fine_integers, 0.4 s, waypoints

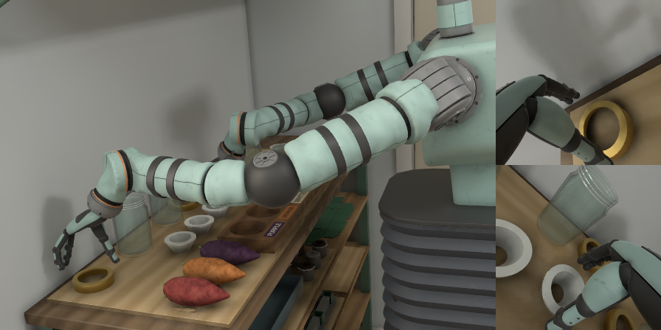R 567 68 50, -1 0 -100, 98 -18 -1, 81, tips 12 -8 104, 18 86 105, 4 86 105. L 670 422 59, 0 0 -100, -94 -34 0, 81, tips 12 11 103, 18 -87 105, 3 -90 106. Base. Camera -17 1247 539, 37 -88 -30, -93 -36 -9
56674,6820,4976,-24122,-20042,86,8060,1218,-761,10412,1775,8613,10512,354,8626,10537,67047,42248,5919,-25693,18036,33,8060,1248,1092,10306,1830,-8663,10510,312,-8970,10576,0,0,0

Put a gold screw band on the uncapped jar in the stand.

56729,6807,3942,-24120,-20062,72,6487,1273,323,10419,1769,7685,10535,357,8001,10538,67051,42233,5926,-25693,18036,35,8060,1251,1102,10338,1835,-8814,10504,317,-8987,10574,4,8,1
